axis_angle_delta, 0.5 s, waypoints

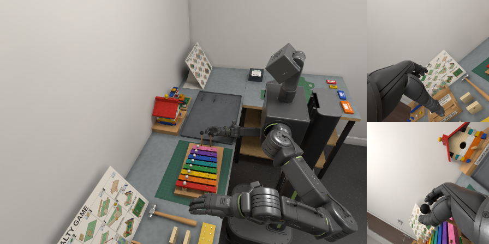R 385 -40 937, 18 90 39, 98 -20 1, 33, tips 11 16 105, 17 62 106, 3 62 106, -8 34 56, -18 33 50. L 279 552 1180, 35 0 -94, -94 0 -35, 81, tips 13 10 103, 18 -89 104, 3 -90 105, -11 -90 102, -24 -88 86. Base. Camera 210 885 1845, 26 -71 -66, -95 -30 -7

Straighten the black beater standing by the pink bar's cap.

right position: -0.6 -3.2 2.3; gripper: 1.6; thumb: 0.1 1.0 0.0; index: 0.2 -0.9 0.0; middle: 0.2 -0.9 0.0; ring: 0.0 0.0 0.0; little: 0.0 0.0 0.0
left position: 0.0 0.0 0.0; rotation: -0.96 0.28 -0.02 0.1
base: 0.0 0.0 0.0
